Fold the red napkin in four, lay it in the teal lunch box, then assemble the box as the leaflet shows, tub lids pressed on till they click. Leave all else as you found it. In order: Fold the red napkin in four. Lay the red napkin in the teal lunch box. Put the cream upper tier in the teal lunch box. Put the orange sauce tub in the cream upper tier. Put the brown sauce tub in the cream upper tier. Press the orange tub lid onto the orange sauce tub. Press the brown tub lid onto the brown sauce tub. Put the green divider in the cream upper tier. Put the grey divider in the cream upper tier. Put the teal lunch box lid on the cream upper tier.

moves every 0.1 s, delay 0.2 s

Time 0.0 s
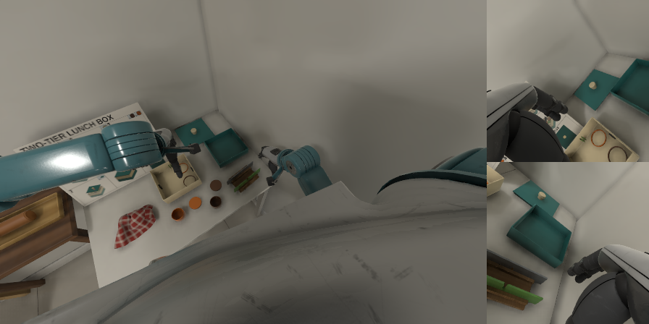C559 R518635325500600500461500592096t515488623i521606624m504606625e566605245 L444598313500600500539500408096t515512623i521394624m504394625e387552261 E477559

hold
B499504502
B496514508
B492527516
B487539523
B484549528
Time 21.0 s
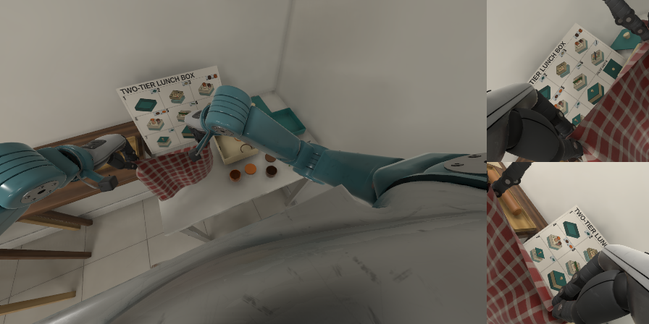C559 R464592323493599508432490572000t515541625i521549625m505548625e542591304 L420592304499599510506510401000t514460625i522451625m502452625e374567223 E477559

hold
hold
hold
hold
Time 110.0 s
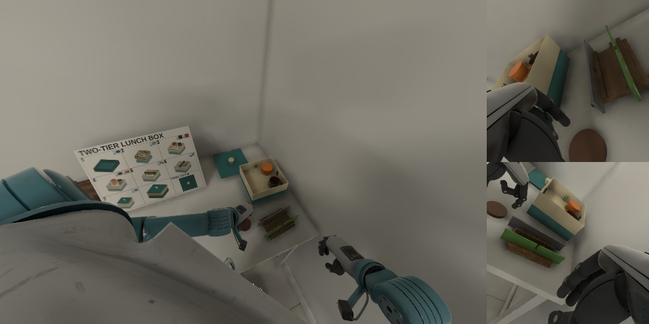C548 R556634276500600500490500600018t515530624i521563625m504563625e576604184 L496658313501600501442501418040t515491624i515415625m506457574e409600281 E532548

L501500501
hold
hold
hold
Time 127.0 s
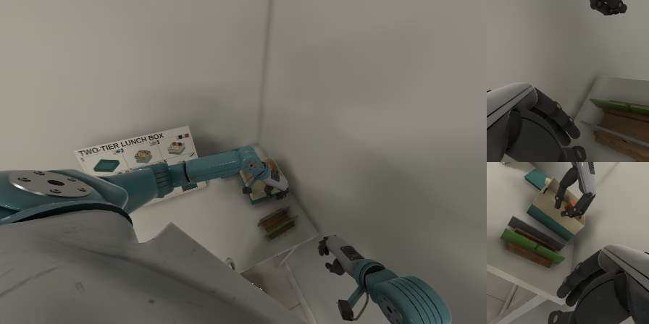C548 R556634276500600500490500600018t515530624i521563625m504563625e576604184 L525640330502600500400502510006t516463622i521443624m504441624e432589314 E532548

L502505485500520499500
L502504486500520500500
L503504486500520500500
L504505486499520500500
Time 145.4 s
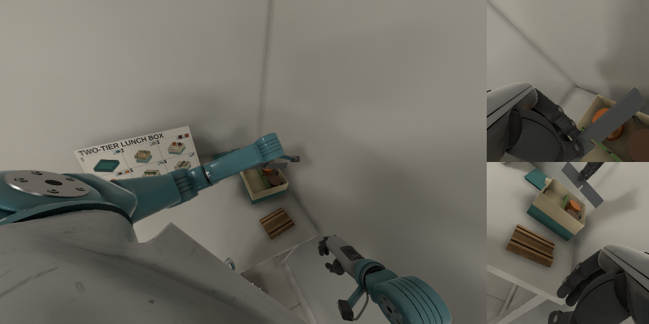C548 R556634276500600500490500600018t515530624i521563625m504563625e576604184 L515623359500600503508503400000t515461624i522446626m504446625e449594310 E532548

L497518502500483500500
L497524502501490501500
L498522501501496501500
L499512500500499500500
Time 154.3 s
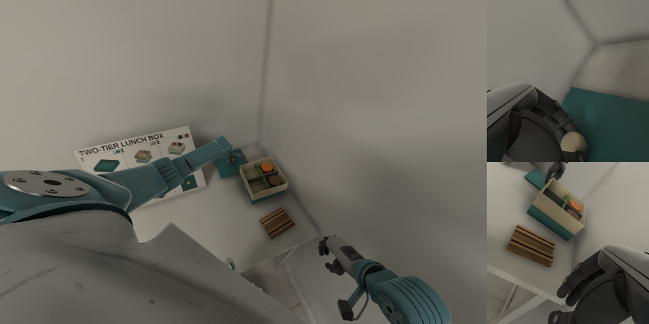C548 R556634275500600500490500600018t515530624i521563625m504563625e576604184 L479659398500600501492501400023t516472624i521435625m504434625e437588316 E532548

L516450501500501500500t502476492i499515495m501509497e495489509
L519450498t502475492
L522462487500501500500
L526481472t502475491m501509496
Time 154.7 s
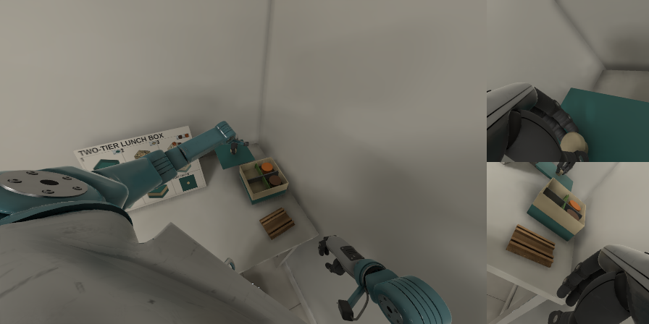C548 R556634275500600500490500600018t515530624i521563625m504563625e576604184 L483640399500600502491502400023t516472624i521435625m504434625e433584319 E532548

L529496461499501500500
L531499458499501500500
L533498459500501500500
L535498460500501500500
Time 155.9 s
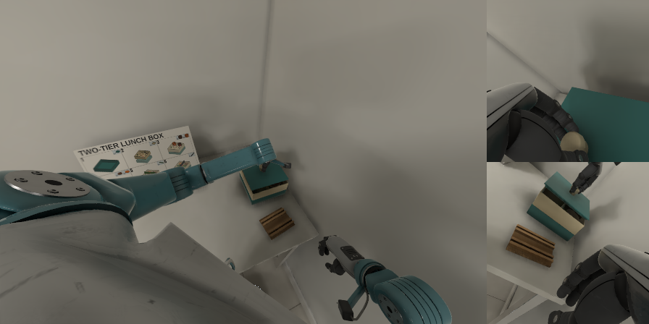C548 R556634275500600500490500600018t515530624i521563625m504563625e576604184 L517634363500600502487502401022t515472624i522435625m504433625e445593311 E532548

L499502499
L498505498
L499506498
L500506499
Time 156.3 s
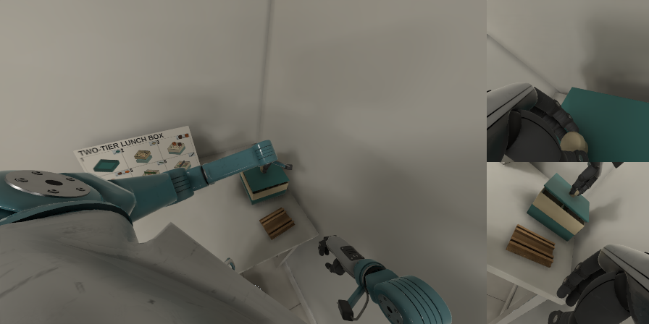C548 R556634275500600500490500600018t515530624i521563625m504563625e576604184 L518634363500600501487501401022t515472624i522435625m504433625e446593311 E532548

L500507500
L500507500
hold
hold
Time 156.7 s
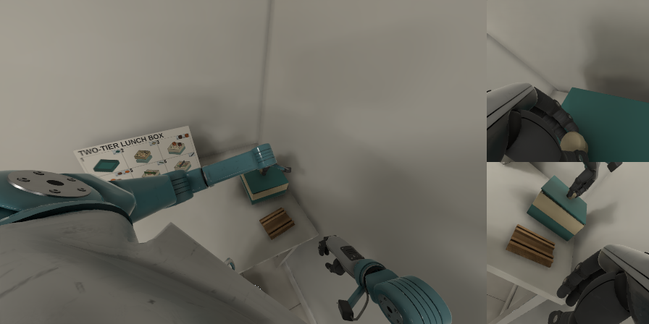C548 R556634275500600500490500600018t515530624i521563625m504563625e576604184 L517638362500600501487501401022t516472624i522435625m504433625e445594310 E532548

hold
L500501500
L500500500500499500500
L502499500
L503500500
L502501500
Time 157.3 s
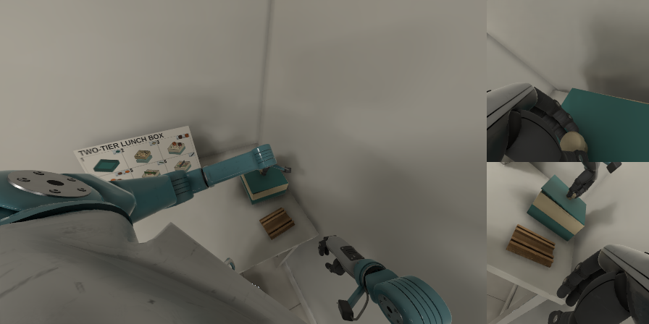C548 R556634275500600500490500600018t515530624i521563625m504563625e576604184 L517638363500600502488502401022t515472624i522435625m504433625e446594310 E532548

L501501500
L500501500
hold
L500500500
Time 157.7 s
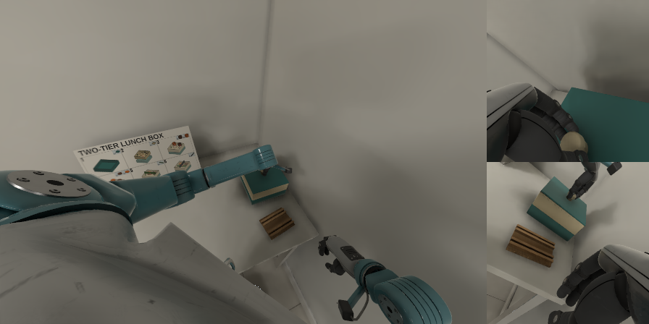C548 R556634275500600500490500600018t515530624i521563625m504563625e576604184 L518638362500600502488502401022t515472624i522435625m504433625e447594310 E532548

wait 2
L500501500t501488497i499508498m500505499
Lt500501500i500501500m500501500
Li500499500m500499500
Lt500501500i500498500m500498500
Lt500501500i500498500m500497500
Lt500502500i500497500m500497500
Lt500509500i500491500m500492500
Lt500508500i500491500m500494500
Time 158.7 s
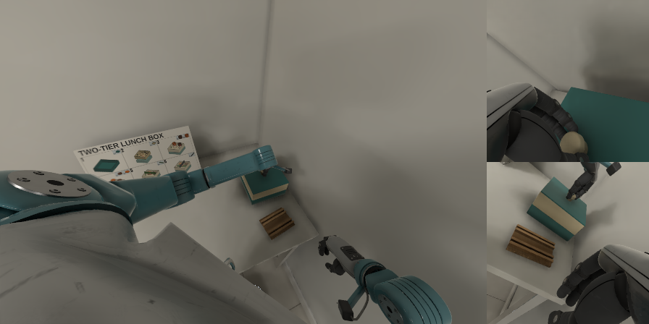C548 R556634275500600500490500600018t515530624i521563625m504563625e576604184 L518639363500600502488502401028t515475624i522433626m504431626e446594310 E532548

Li500494500
Lt500502500
hold
hold
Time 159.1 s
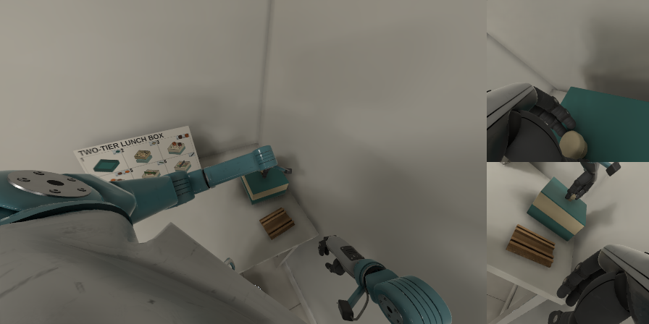C548 R556634275500600500490500600018t515530624i521563625m504563625e576604184 L518639362500600502488502401043t515482624i522424626m504424626e447594310 E532548

L499492500
L496477501
L485469503
L468471506e470490509
L459476506e461489507
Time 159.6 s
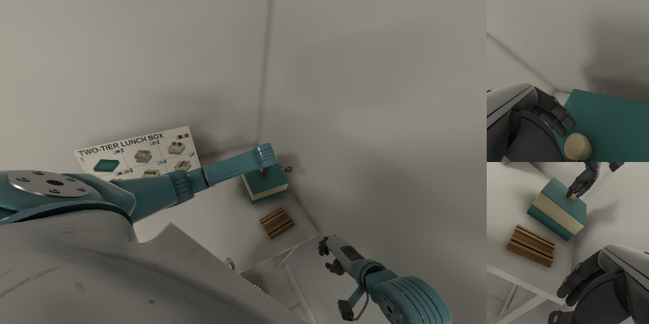C548 R556634275500600500490500600018t515530624i521563625m504563625e576604184 L517635363501600502488502401044t515483624i522424626m504424626e446594310 E532548

L459477507
L471483504
L487491502
hold
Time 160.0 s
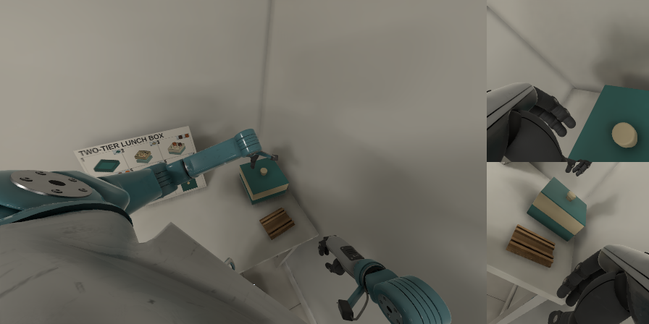C548 R556634276500600500490500600018t515530624i521563625m504563625e577604184 L503624365501600502488502401044t515483624i522424626m504424626e432590313 E532548

hold
hold
hold
hold
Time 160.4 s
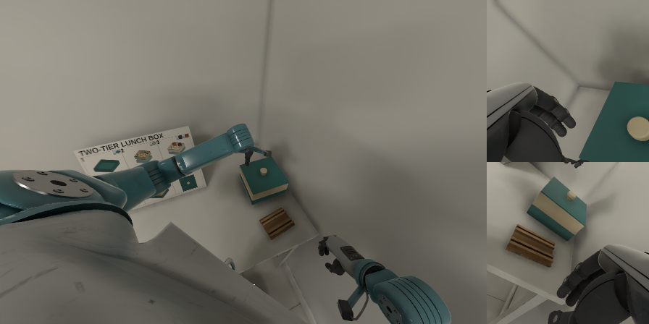C548 R556634276500600500490500600018t515530624i521563625m504563625e576604184 L499621365501600502488502401044t515483624i522424626m504424626e429589313 E532548

hold
hold
hold
hold
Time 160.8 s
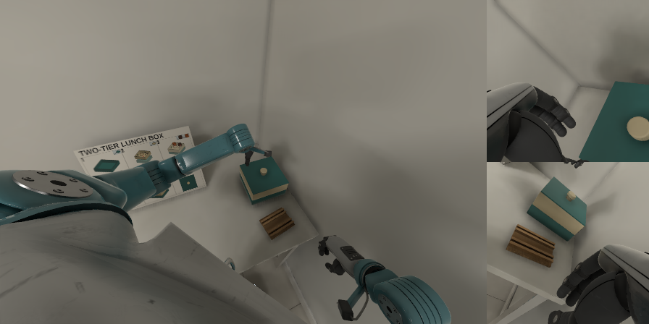C548 R556634276500600500490500600018t515530624i521563625m504563625e576604184 L499621365500600502488502401044t515483624i522424626m504424626e429589314 E532548

hold
hold
hold
hold
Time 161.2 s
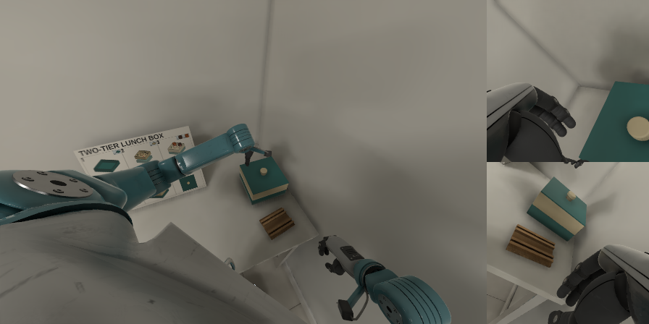C548 R556634276500600500490500600018t515530624i521563625m504563625e576604184 L499621365500600502488502401044t515483624i522424626m504424626e429589314 E532548

done
